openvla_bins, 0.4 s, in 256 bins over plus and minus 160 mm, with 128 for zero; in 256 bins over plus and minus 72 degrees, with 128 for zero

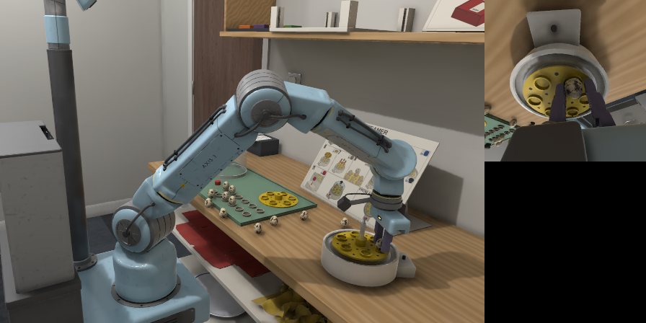R 319 183 906, -4 95 30, 13 31 -94, 27. Base. Camera 514, 4 -95 -30

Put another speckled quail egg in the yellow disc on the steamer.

128 128 130 128 128 128 112 128 128 128
